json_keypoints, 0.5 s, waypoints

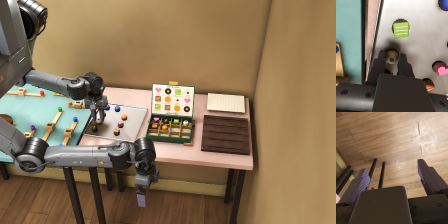R 575 -96 81, 0 0 -100, 0 -100 0, 94. L 223 313 34, 0 0 -100, 100 10 0, 26. Base. Camera 844 -916 1131, -18 76 -62, 97 23 0
{"right": {"points": [575.3, -96.0, 201.4, 575.2, -39.0, 81.5, 575.2, -153.0, 81.4]}, "left": {"points": [222.7, 313.6, 153.7, 246.1, 315.7, 33.7, 199.9, 311.2, 33.6]}, "base": [0.0, 0.0, 0.000]}

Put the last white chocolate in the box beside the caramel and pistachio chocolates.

{"left": {"points": [255.0, 316.0, 194.2, 277.5, 318.0, 74.2, 233.3, 313.7, 74.1]}, "base": [0.1, 0.1, 0.000]}
